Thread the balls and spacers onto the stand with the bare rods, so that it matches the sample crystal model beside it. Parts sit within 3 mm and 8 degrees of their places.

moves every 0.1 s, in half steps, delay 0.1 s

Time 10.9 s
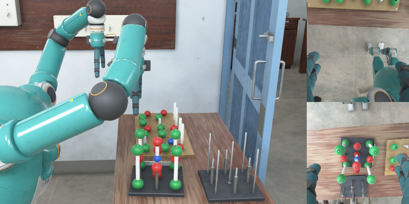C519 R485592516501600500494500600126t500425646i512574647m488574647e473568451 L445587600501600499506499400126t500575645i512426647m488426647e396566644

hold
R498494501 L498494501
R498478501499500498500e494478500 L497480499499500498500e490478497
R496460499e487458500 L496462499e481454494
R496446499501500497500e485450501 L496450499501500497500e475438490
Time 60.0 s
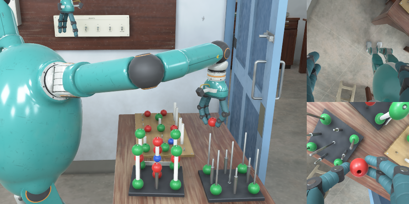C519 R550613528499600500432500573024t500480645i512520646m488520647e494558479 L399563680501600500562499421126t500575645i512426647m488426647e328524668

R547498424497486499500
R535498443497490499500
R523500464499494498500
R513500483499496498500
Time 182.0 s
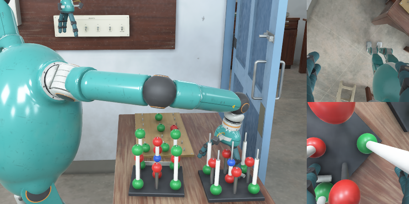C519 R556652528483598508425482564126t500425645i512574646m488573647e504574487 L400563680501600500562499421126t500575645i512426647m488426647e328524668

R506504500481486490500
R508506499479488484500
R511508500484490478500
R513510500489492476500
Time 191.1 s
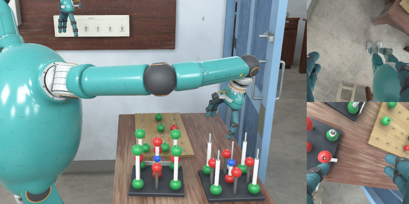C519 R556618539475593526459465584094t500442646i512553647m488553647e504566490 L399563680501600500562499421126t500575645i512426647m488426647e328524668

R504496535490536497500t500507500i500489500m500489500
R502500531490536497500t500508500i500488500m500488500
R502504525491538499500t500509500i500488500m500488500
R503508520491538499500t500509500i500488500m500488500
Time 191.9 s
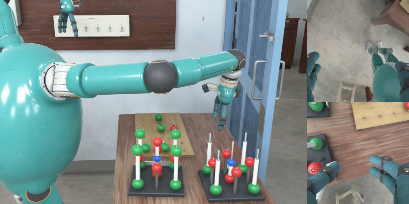C519 R557620550491597521510480597049t500460646i512526647m488526647e504565491 L399563680501600500562500421126t500575645i512426647m488426647e328524668

R504516505490532497500t500512500i500495500m500495500
R503522503491532499500t500513500
R503520503493532498500t500503499i500496499m500496499
R503520503491532499500t500505498i500494499m500494499
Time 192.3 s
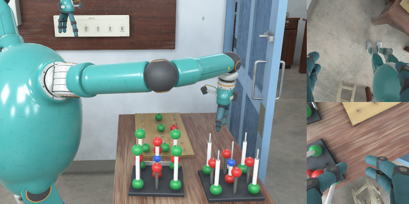C519 R558624550496599516533486593028t500475646i512520647m488520647e504564492 L400563680501600500562500421126t500575645i512426647m488426647e328523668

R504520501490534497500t500503499i500499500m500499500
R504522501490534497500t500507499i500498499m500498499
R504524499491532499500t500508499i500497499m500497499
R504524499491532499500t500499500i500501500m500502500
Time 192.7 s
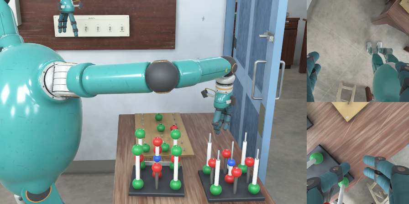C519 R559629551501600509556492583020t500479645i512517646m488517646e505565493 L399563680501600500562499421126t500575645i512426647m488426647e328523668

R504522499491532499500t500499501i500503501
R504524499491532499500t500498501
R505526496491532499500
R505526496491532499500
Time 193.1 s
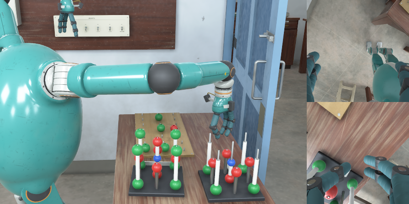C519 R560634550503600502575496567022t500479645i512519647m488518646e507567495 L399563680501600500562499421126t500575645i512426647m488426647e328523668

R506524494492530496500
R506524494493526498500e507504513
R504522494494520500500e504500511
R502518495496518499500
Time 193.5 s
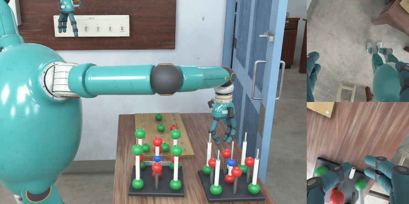C519 R562640549504600495587499549022t500480645i512519647m488519646e508569498 L400563680501600500562500421126t500575645i512426647m488426647e328524668

R503516490497516497500
R504520488495516498500
R505524485496516499500
R505528483496516499500
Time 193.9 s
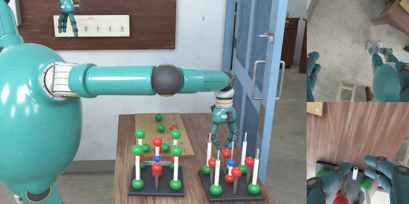C519 R563644546504600491593499538022t500480645i512519647m488519646e509570499 L399563680501600500562499421126t500575645i512426647m488426647e328524668

R505532479496516499500
R507532476496516499500
R506530475496514499500
R505526479497510499500
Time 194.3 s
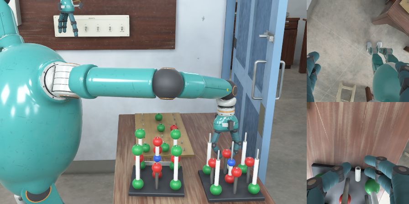C519 R564651542503599488597500526022t500480645i512519647m488519646e509573500 L399563680501600500562499421126t500575645i512426647m488426647e328524668

R504514488497506499500
hold
R500500500500500500500
hold
hold
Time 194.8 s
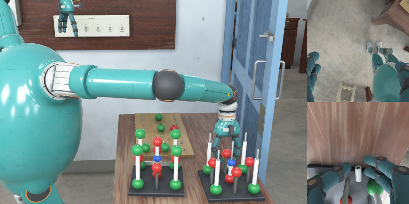C519 R564653539503599486598500522022t500480645i512519647m488519646e509574500 L399563680501600500562499421126t500575645i512426647m488426647e328524668

R501502496
R501504491500502500500
R502508487
R503508484
R501508485
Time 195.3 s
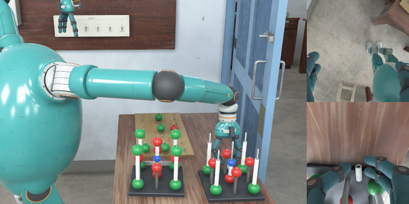C519 R565654538503599486598500521022t500480645i512519647m488519646e509574499 L399563680501600500562499421126t500575645i512426647m488426647e328524668

R499506485
R497502491
R494500494
R492500496
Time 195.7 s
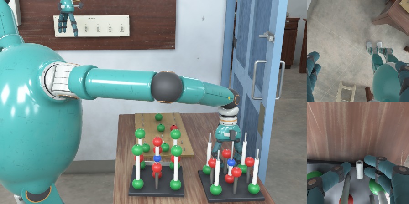C519 R565656535503599486598500521022t500480645i512519647m488519646e508574497 L400563680501600500562499421126t500575645i512426647m488426647e328524668

R492500496
R494500494
R494500494
R494500494
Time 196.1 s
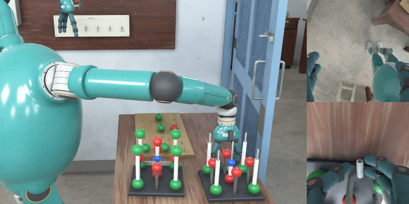C519 R563656534503599486598500521022t500480645i512519647m488519646e508574496 L400563680501600500562499421126t500575645i512426647m488426647e328524668

R496500495
R498500494
R501500496
hold
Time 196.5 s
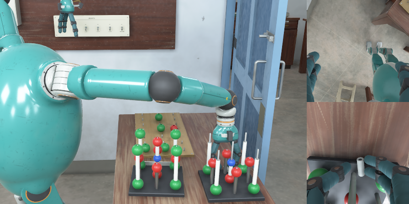C519 R562656532503599486598500521022t500480645i512519647m488519646e507573494 L399563680501600500562499421126t500575645i512426647m488426647e328524668

R499500498
hold
hold
hold
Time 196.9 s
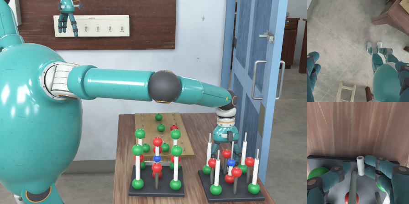C519 R562656532503599486598500521022t500480645i512519647m488519646e507573494 L400563680501600500562499421126t500575645i512426647m488426647e328524668

Rt500505500i500495500m500496500
hold
R502500499t500505500i500495500m500496500
Rt500505500i500495500m500496500
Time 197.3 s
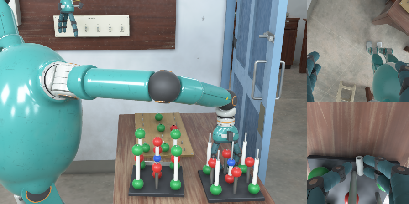C519 R562656532503599486598500521016t500483645i512516647m488516646e507573494 L400563680501600500562499421126t500575645i512426647m488426647e328524668

Rt500505500i500495500m500496500
Rt500505500i500495500m500496500
Rt500499500i500497500m500496500
Rt500502499i500498499m500499500
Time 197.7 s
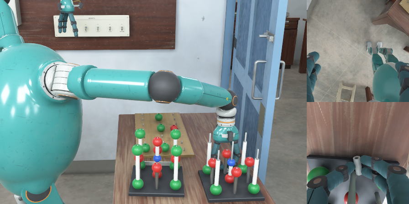C519 R562656532503599486598500521008t500487646i512512647m488513647e507573494 L399563680501600500562499421126t500575645i512426647m488426647e328524668

Rt500506497i500495497m500497498
Rt500510496i500494497m500496498
Rm500495497
Ri500494498m500495498
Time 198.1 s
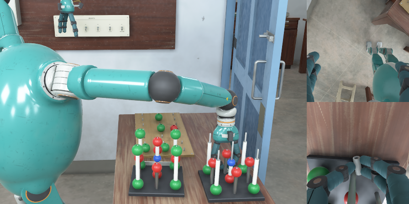C519 R562656532503599486598500521006t500488645i512511646m488512646e507573494 L400563680501600500562499421126t500575645i512426647m488426647e328524668

R501498502
R499494504
R498490511t500507497i500493497
R496486518t500505498i500494498m500497499
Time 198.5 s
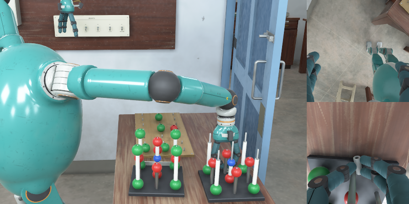C519 R562655532503599486598500521004t500490644i512511646m488511645e507573494 L400563680501600500562499421126t500575645i512426647m488426647e328524668

R494484525t500500501i500498499
R495482529t500500501i500499500
R495484529t500497503i500501502m500501502
R496486525t500501502i500499502m500500502
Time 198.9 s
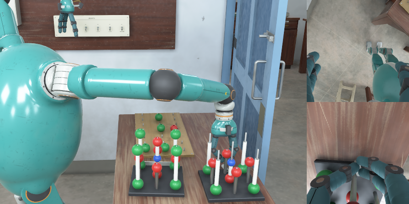C519 R561651537503599486598500521000t500494643i512506645m488508644e508572496 L399563680501600500562499421126t500575645i512426647m488426647e328524668

R497492516m500499502
Rm500496501
Rt500501500m500499500
Rt500504498i500496498m500497498
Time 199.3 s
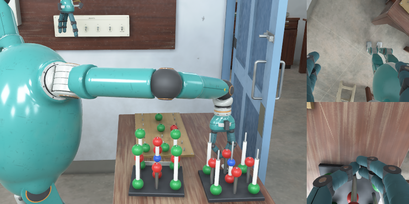C519 R560650541503599486598500521000t500494645i512506647m488507647e508572498 L400563680501600500562499421126t500575645i512426647m488426647e328524668

R500500500t500507497i500494498m500495498
Rt500509496i500493497m500494497
R497502499500492500500t500504498i500497499m500498499
R494502496502486499500t500494500i500506500m500506500
R495504493503490501500t500486501i500512500m500511501
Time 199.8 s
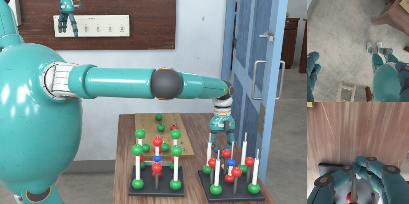C519 R560650541503599487597500525000t500496645i512504646m488505646e508572497 L400563680501600500562499421126t500575645i512426647m488426647e328524668

R499506492503496501500t500486501i500512500m500511501
R502508493504498501500
R504508492504500501500
R503508490504500501500
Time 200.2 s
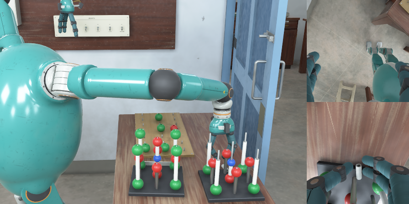C519 R560651539503599489596500529016t500482646i512516646m488516647e507572495 L400563680501600500562499421126t500575645i512426647m488426647e328524668

R502508489504500501500
R503506490
R502506493503500501500
R502506495503500501500
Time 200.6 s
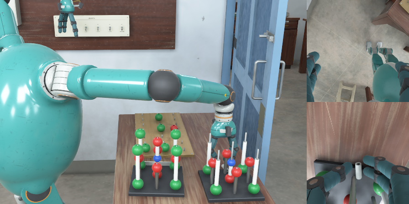C519 R560653537503600492596500528018t500482646i512517646m488517647e507572494 L399563680501600500562499421126t500575645i512426647m488426647e328524668

R502504495503500501500
hold
hold
hold
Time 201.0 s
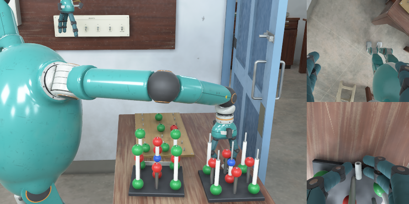C519 R561653536502600493596500528018t500482646i512517646m488517647e506573493 L399563680501600500562499421126t500575645i512426647m488426647e328524668

R501504496499500503500
R503508490
R504510488499502503500
R504508488
R502506489500500500500
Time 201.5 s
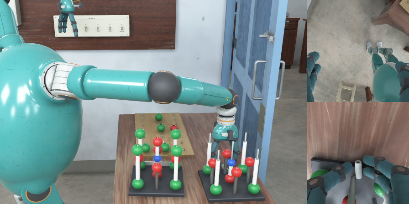C519 R561655535500600493596502528018t500482646i512517646m488517647e507573493 L400563680501600500562499421126t500575645i512426647m488426647e328524668

R502504489
R501504491
R502502495
hold
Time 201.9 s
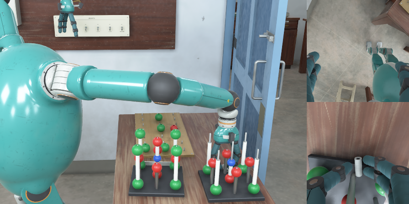C519 R562656532500600493596502528018t500482646i512517646m488517647e506574493 L399563680501600500562499421126t500575645i512426647m488426647e328524668

R501502497
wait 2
R500502500t500505500i500496500m500495500
hold
Rt500505500i500496500m500495500
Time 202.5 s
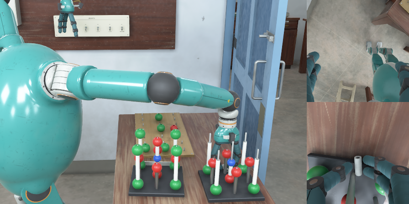C519 R562656532500600493596502528017t500482645i512516646m488516647e506574493 L399563680501600500562499421126t500575645i512426647m488426647e328524668

R503502501t500506500i500495500m500495500
Rt500506499m500495500
Rt500507499i500495500m500495500
Rt500504498i500499499m500499499
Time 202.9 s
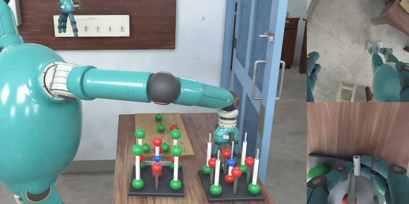C519 R562656532500600493596502528009t500485647i512511647m488511647e506574493 L399563680501600500562499421126t500575645i512426647m488426647e328524668

Rt500506498i500498499m500497499
Rm500497498
hold
hold
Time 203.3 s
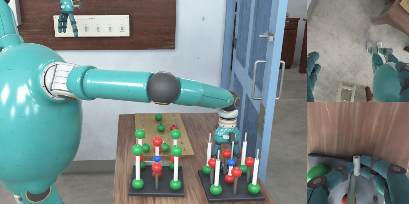C519 R562656532500600493596502528008t500485646i512511647m488510647e506574493 L399563680501600500562499421126t500575645i512426647m488426647e328524668

R503500501
R503498501
R503494501
R500490500
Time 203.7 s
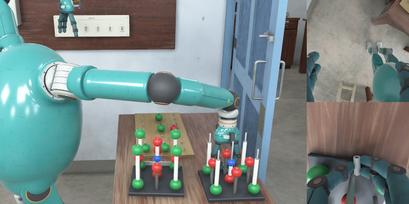C519 R562655532500600493596502528007t500486646i512512647m488510647e506574493 L400563680501600500562499421126t500575645i512426647m488426647e328524668

R498490501
R498492501t500504498i500496498
R500496500
hold
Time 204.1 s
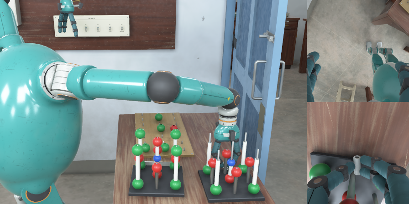C519 R562653532500600493596502528007t500486646i512512647m488510647e506573492 L399563680501600500562499421126t500575645i512426647m488426647e328524668

hold
hold
R496498512
R492496526
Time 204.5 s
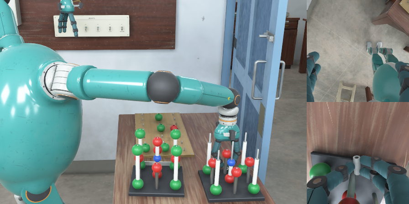C519 R562653532500600493596502528007t500486646i512511646m488510647e506573492 L399563680501600500562499421126t500575645i512426647m488426647e328524668

R490496531
R488496532
R488496532
R490494531
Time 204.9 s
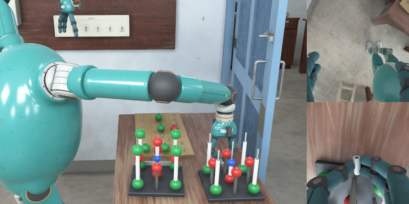C519 R560652538500600493596502528007t500486646i512511646m488510647e507573494 L400563680501600500562499421126t500575645i512426647m488426647e328524668

R491496529
R492498524
R496498512
R499498503
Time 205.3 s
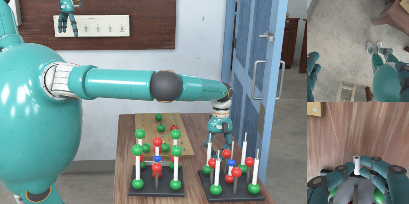C519 R558652544500600493596502528007t500486646i512511646m488510647e508573497 L400563680501600500562499421126t500575645i512426647m488426647e328524668

hold
hold
hold
Re499512496
Re497524491
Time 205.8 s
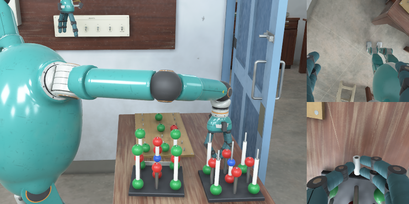C519 R557651545500600493596502528007t500486646i512511646m488510647e508573497 L400563680501600500562499421126t500575645i512426647m488426647e328524668

R500502500e497530491
Re498532494
Re498530494
Re498532494
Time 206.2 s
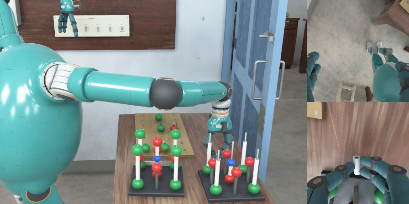C519 R558651545500600493596502528007t500486646i512511646m488510647e508579495 L400563680501600500562499421126t500575645i512426647m488426647e328523668

Re497534497
R498500501e497534497
Re495536498
Re496540501
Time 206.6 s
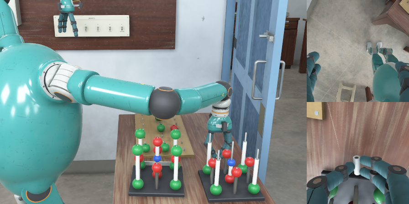C519 R558651545501600493596501528007t500486646i512511646m488510647e507586494 L399563680501600500562499421126t500575645i512426647m488426647e327524668

Re496536501
R499492498503502501500
R499472498508506499500e493500486
R499444498516508497500
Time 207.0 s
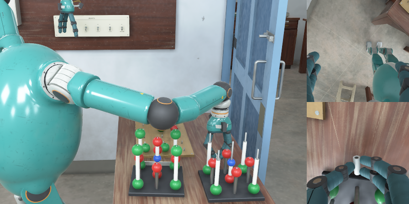C519 R557651545500600494596502527007t500486646i512511646m488510647e506593494 L400563680501600500562499421126t500575645i512426647m488426647e328524668

R497430497521510495500
R498420494525512493500
R498412494526514495500
R498414494527514497500
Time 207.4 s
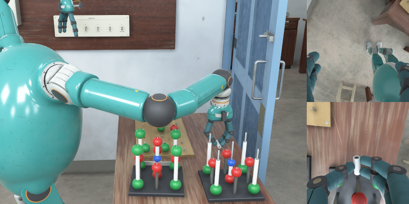C519 R557636544504600509598494520007t500486646i512511646m488510647e503587486 L399563680501600500562499421126t500575645i512426647m488426647e328524668

R498418494528514494500
R500430489528514494500e471468461
R500444483528512494500
R500460477528512494500
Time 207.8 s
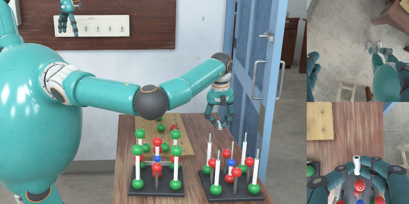C519 R557618543510595528599487507007t500486646i512511646m488510647e497579477 L399563680501600500562499421126t500575645i512426647m488426647e328524668

R501468474526514495500e459482455
R501476472528514494500e462514458 Le500500500
R501482468530514494500
R504488463530516494500
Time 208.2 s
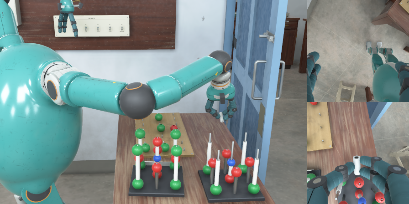C519 R557610538517587546598483494007t500486646i512511646m488510647e488576468 L399563680501600500562499421126t500575645i512426647m488426647e327523668

R503490461532516493500
R503496461532516493500
R502500459530516494500
R502500459530516494500
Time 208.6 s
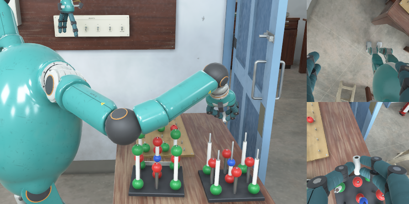C519 R558608531528573563596482478007t500486646i512511646m488510647e480591460 L400563680501600500562499421126t500575645i512426647m488426647e327524668

R503502461530514494500
R501502461530514494500
R501502461530516494500
R502506463530516494500
